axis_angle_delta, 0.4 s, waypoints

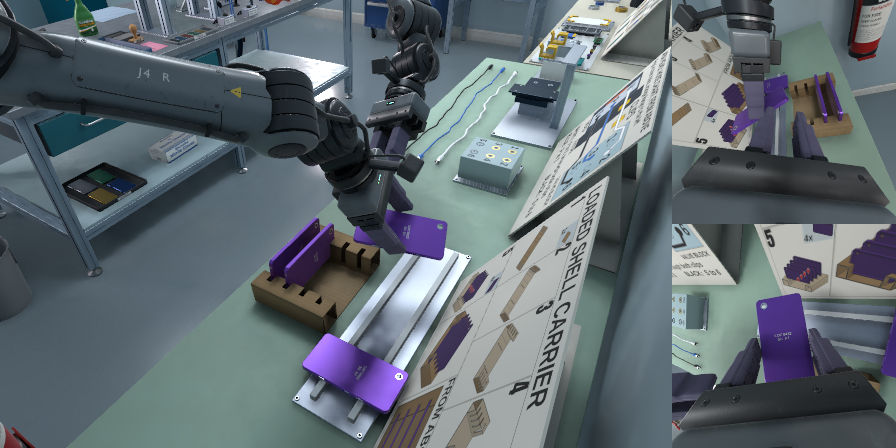R 504 33 142, 34 41 -85, 30 -90 -31, 67. L 430 112 184, 15 -86 -48, -89 10 -45, 28. Base. Camera 732 -474 586, -44 65 -62, 84 54 -3

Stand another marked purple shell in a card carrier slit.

right position: -2.7 -2.3 3.1; rotation: 0.62 0.41 0.67 31.1; gripper: 5.5
left position: 5.2 -0.2 1.5; rotation: -0.10 -0.57 -0.82 24.8
base: 0.0 0.0 0.0
